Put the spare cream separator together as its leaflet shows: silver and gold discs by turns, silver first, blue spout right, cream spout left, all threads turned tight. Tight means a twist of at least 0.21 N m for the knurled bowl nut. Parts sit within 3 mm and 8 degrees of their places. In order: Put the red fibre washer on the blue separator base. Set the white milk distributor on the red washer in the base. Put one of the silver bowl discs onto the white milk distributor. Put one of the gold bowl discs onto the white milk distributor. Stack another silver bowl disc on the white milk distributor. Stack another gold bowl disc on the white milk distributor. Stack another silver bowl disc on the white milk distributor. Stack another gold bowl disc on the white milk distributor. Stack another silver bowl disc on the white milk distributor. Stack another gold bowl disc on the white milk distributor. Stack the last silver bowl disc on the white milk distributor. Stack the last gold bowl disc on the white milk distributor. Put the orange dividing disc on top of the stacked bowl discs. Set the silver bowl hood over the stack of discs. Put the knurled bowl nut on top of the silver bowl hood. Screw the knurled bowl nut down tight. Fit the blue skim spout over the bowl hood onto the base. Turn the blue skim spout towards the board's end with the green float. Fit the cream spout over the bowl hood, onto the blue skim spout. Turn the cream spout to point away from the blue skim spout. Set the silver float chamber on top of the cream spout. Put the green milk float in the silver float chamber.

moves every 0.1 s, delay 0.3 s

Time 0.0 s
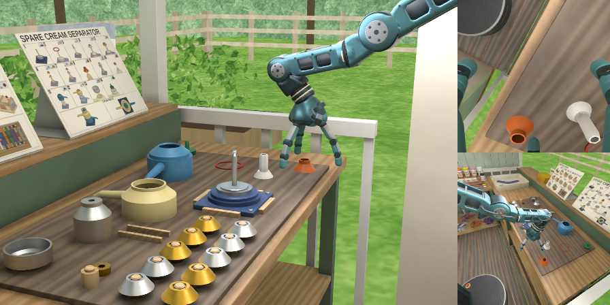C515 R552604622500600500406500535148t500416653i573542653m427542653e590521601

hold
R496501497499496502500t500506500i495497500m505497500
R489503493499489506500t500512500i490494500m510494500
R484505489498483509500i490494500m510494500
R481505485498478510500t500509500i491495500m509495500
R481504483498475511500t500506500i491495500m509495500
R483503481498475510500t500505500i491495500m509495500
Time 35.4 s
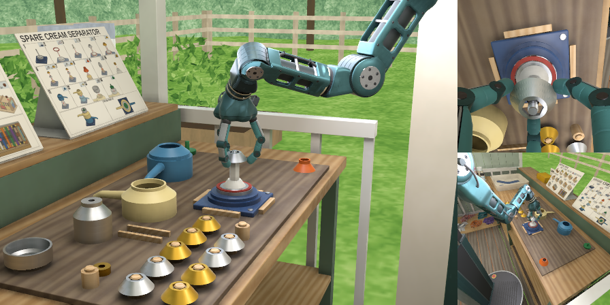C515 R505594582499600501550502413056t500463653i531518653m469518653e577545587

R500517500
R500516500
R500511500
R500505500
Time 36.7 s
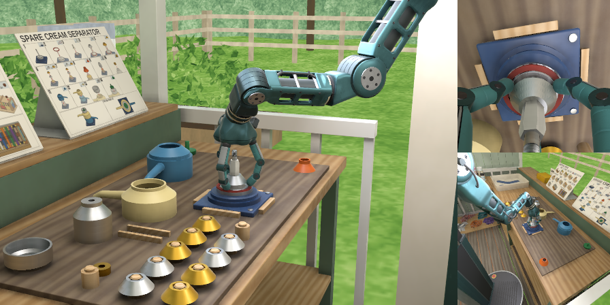C515 R505606582499600501550502413057t500463653i531518653m469518653e577545587

Rt500497500i507504500
hold
hold
R500494500i500500499
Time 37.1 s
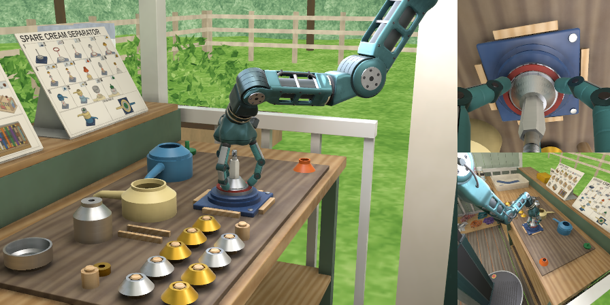C515 R505606582499600501550502413064t500458653i534520653m465520653e577545587

R499482501i499499500
R497474510500504500500
R494473526500509500500
R496479540500513500500
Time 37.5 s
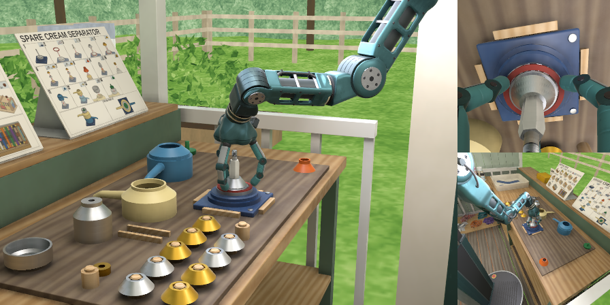C515 R505605582499600501550502413071t500457653i539523653m463522653e577546587

R504488548499516499500
R515494550499517499500
R524497547500516500500
R531498542501515500500
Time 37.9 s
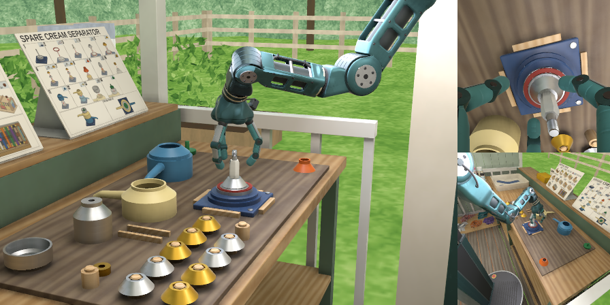C515 R503595591498600501539502408070t500457653i538522653m463522653e575545590

R537500538501515499500
R541502532500515499500
R545503526500514499500
R543502519500511499500
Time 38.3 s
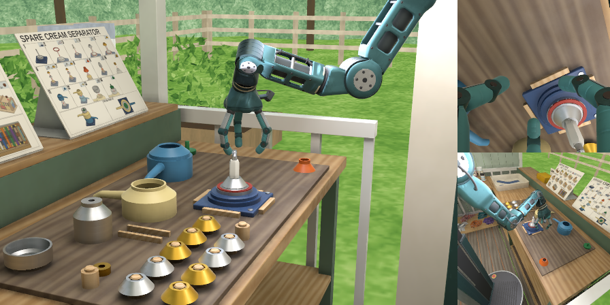C515 R512593612499600500516501401070t500457653i538522653m463522653e580548598

R536502512500508500500
R523501506500505500500
R510501502
R501500500
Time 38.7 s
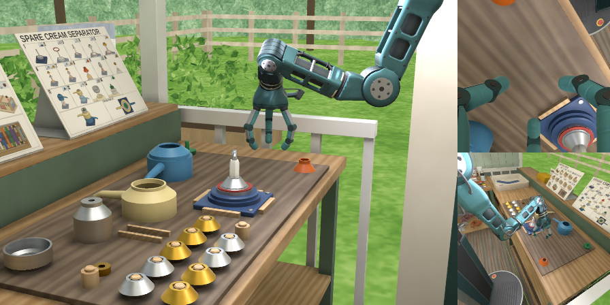C515 R530594624500600500496500400070t500457653i538522653m463522653e593554603

hold
hold
hold
hold
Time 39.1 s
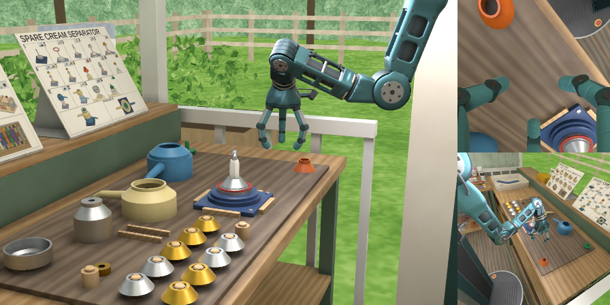C515 R536594626499600500491500400070t500457653i538522653m463522653e598556603

B493500500
B480500500
B466500500
B455500500
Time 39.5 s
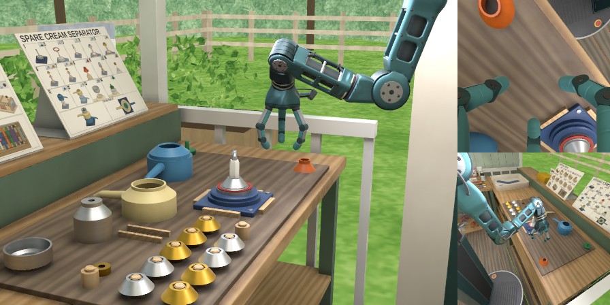C515 R536594626500600500491500400070t500457653i538522653m463522653e598556603

B446500500
B440500500
B439500500
B440500500
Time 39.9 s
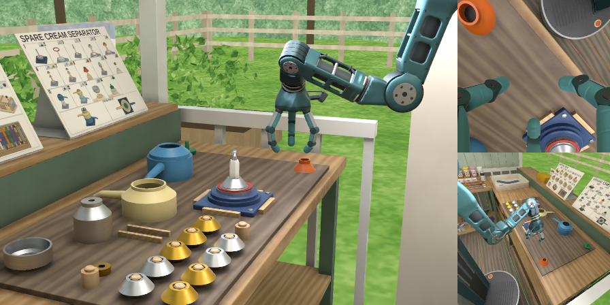C515 R544594617500600500491500400070t500457653i538522653m463522653e606556594

B446500500
B454500500
B465500500
B478500500
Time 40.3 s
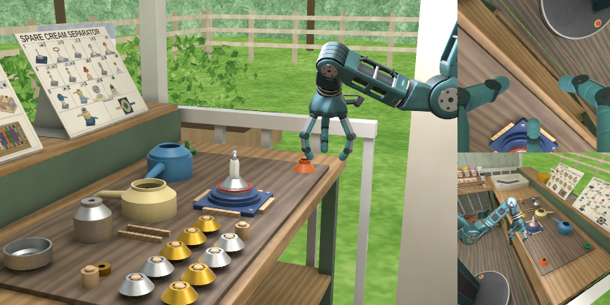C515 R563594597500600500491500400070t500457653i538522653m463522653e625556575

hold
R497502503 B500500504
B501500511
B500500519
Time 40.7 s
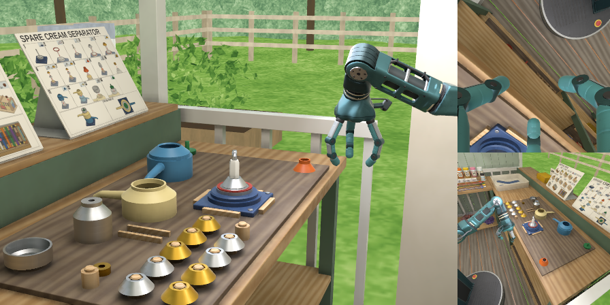C515 R575593585499600501491500400070t500457653i538522653m463522653e636556563

B500500526
B500500533
B500500540
R499500500 B500500546
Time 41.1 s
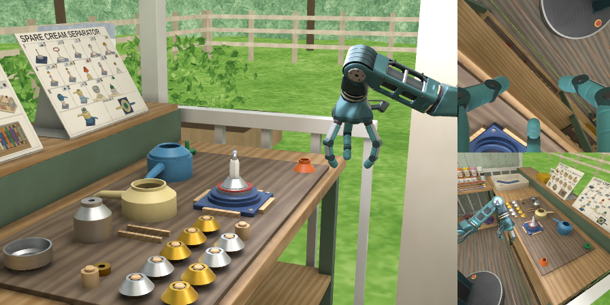C515 R573594584500600500494500400070t500457653i538522653m463522653e635556562

B500500551
B500500557
B500500562
B500500567
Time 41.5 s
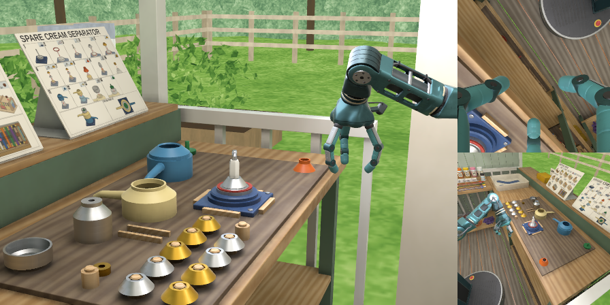C515 R570594571500600500506500400070t500457653i538522653m463522653e634556558

R500500499 B500500571
B500500575
B500500578
B500500580
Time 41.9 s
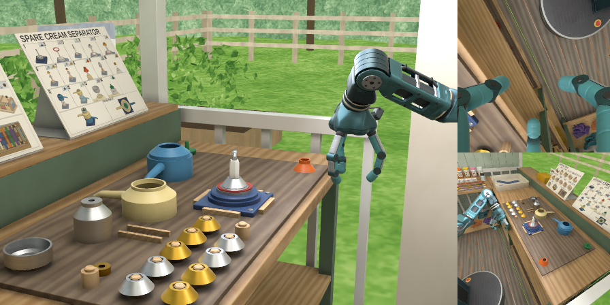C515 R567594552500600500524500403070t500457653i538522653m463522653e632556551

B500500583
B500500584
R501500500 B500500585
B500500584
